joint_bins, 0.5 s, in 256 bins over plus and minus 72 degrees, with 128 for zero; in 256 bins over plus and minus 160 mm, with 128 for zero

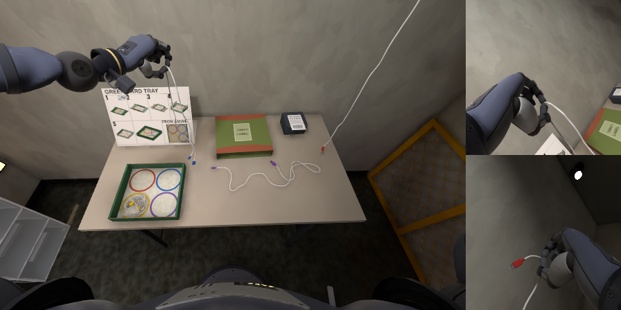R joints 102 32 -19 58 25 -43 3, 704 -447 1827, 95 -18 -26, 26 -5 97, 0, tips 17 40 107, 19 53 108, 7 45 65, -10 42 57, -21 41 52. L joints 130 51 -145 108 139 16 -28, 634 179 1339, 54 -35 -77, -64 42 -64, 0, tips 18 -37 107, 19 -51 108, 7 -45 64, -10 -42 57, -22 -41 52. Torso joints 927. Base. Head 0 54. Camera 123 0 1629, 58 0 -81, 0 -100 0

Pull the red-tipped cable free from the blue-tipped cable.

123 133 130 141 128 120 132 0 128 128 128 128 128 128 128 128 128 128 128 128 128 128 128 127 125 125 133 138 137 120 0 128 128 128 128 128 128 128 128 128 128 128 128 128 128 128 129 128 128 128 128 128
